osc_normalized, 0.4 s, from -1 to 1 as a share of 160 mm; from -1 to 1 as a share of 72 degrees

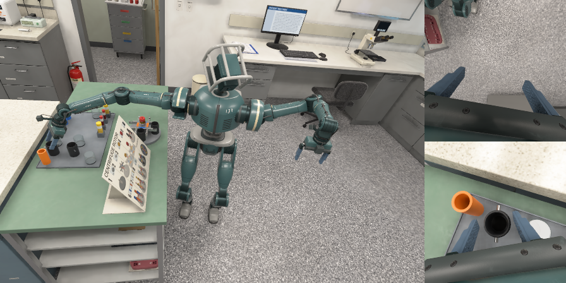R 315 -862 84, 37 -38 -85, -71 -71 1, 65. L 335 473 285, 0 0 -100, 0 100 0, 110. Base. Camera 1189 -21 1034, -76 2 -65, -9 99 13

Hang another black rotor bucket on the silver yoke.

[-0.001, -0.002, -0.009, 0.000, 0.000, 0.000, 0.55, 0.000, 0.000, 0.000, 0.000, 0.000, 0.000, -1.00, 0.000, 0.000, 0.000]
